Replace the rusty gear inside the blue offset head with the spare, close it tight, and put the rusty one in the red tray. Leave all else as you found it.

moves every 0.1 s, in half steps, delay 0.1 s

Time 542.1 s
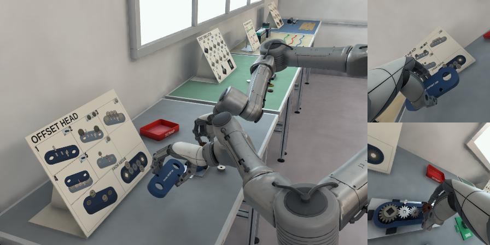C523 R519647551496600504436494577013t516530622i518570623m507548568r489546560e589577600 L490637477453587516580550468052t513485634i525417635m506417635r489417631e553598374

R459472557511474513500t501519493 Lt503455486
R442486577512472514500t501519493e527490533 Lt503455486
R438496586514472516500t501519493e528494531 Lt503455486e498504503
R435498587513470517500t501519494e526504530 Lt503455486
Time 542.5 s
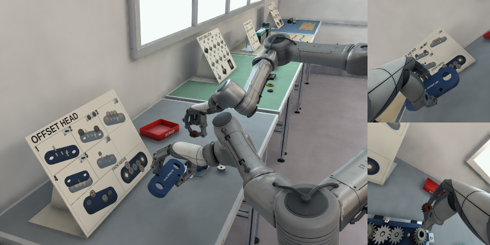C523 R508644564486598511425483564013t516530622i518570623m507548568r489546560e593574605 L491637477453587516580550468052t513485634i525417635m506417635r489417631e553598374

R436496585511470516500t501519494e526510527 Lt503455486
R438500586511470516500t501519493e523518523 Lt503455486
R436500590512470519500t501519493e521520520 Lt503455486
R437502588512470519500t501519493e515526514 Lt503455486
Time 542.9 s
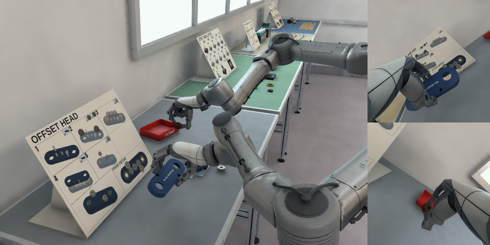C523 R491644585471594516415467540013t516530622i518570623m507548568r489546560e600575612 L491637477453587516580550468052t513485634i525417635m506417635r489417631e554598374

R438504586510472518500t501519493e514534508 Lt503455486
R442508580510474518500t501519493 Lt503455486
R452516567510476515500t501519493 Lt502455486
R462522554509480512500t500519493 Lt502455486
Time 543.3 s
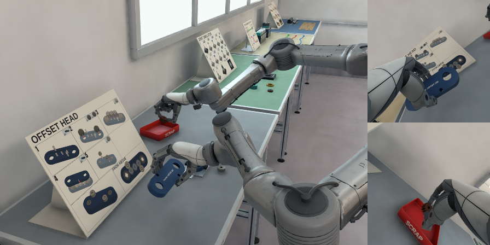C523 R477646602459589517413456520013t516530622i518570623m507548568r489546560e602583613 L491637477453587516580550468052t513485634i525417635m506417635r489417631e554598374

R471522543505484510500t500519493 Lt502455486
R485518528503490507500t500519493 Lt502455486
Rt500519493 Lt502455486
Rt500519493 Lt502455486
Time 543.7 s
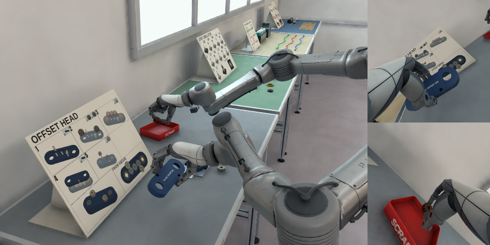C523 R473650608454587517413452511013t516530622i518570623m507548568r489546560e602591611 L490637477453587516580550468052t513485634i525417635m506417635r489417631e554598374

Rt500519493 Lt502455486
Rt500519493 Lt502455486
R503498499499500502500t500519493 Lt502455486r501506499
R503504499t500519493 Lt502455486
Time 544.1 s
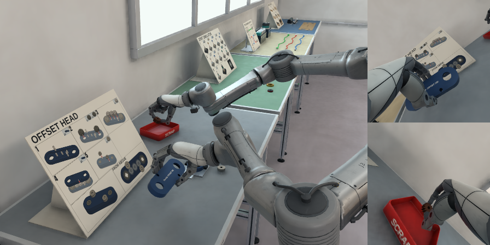C523 R473650608453587516414451512013t516530622i518570623m507548568r489546560e602592611 L491637477453587516580550468052t513485634i525417635m506417635r489417631e554598374

R502524497t500519493 Lt502455486
R500536493502498501500t500519493 Lt502455486r500506499
R501536491t500519493 Lt502455486
R501526494t500519493 Lt502455486
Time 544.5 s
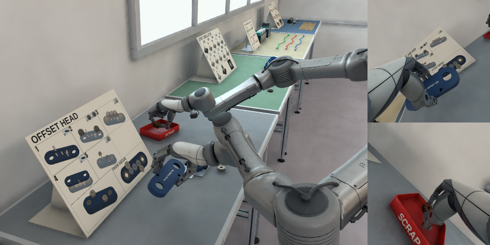C523 R472656607453587516414451511013t516530622i518570623m507548568r489546560e602597609 L491637477453587516580550468052t513485634i525417635m506417635r490417631e554598374

R504512498499500502500t500519493 Lt502455486
R503498499t500519493 Lt502455486
Rt500519493 Lt502455486
Rt500519493 Lt502455486
Rt500519493 Lt502455486
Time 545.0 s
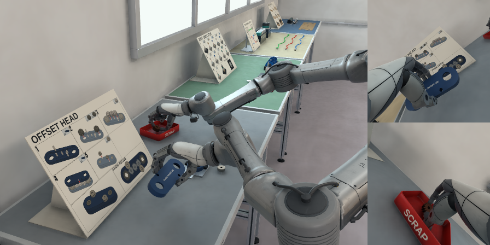C523 R472658607452586516414450511013t516530622i518570623m507548568r489546560e602601607 L491637477453587516580550468052t513485634i525417635m506417635r489417631e554598374

Rt500519493 Lt502455486
R504496498t500519493 Lt502455486
Rt500519493 Lt502455486
Rt500519493 Lt502455486
Rt500519493 Lt502455486
Rt500519493 Lt502455486
Rt500517494i503484493 Lt502455486
Rt500508498i501493498 Lt502455486
R503496499500502500500t500499500i500500501 Lt502455486
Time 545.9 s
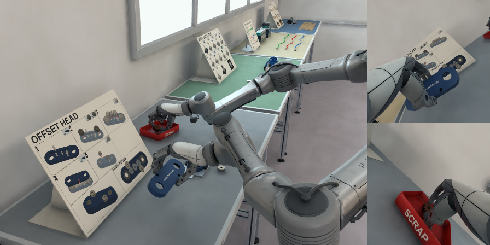C523 R472658606452586516414450511013t516530622i518570623m507548568r489546560e602601607 L491637477453587516580550468052t513485634i525417635m506417635r489417631e554598374

Ri500501500 Lt502455486
Rt500499500 Lt502455486
Ri500501499 Lt502455486
Rt500498500i500501500 Lt502455486
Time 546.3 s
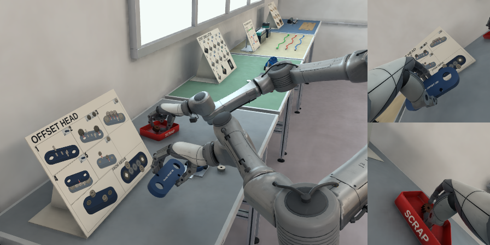C523 R472658606452586516414450512015t516528622i518571624m507548568r489546560e601601607 L491637477453587516580550468052t513485634i525417635m506417635r489417631e554598374

R504484500t499495500i499506500m500499502r500499502e493484500 Lt502455486
R504464500500498500500t499495500i499506500m500499506r500498505 Lt502455486
R507442500m500500506r500497507 Lt502455486
R511432497t500499500m500500507r500498507 Lt502455486
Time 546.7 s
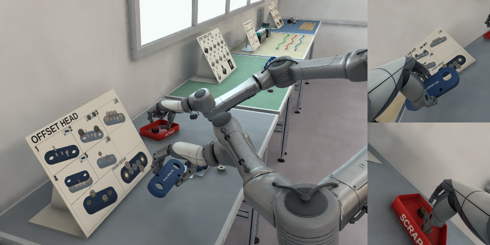C523 R472654606452586516414450511022t515524622i517577624m507547572r489545564e601597609 L490637477453587516580550468052t513485634i525417635m506417635r489417631e554598374

R524438498m500500506r500499506 Lt502455486
R540454496m500499505 Lt502455486
R534472497m500500503 Lt502455486
Rr500500501 Lt502455486
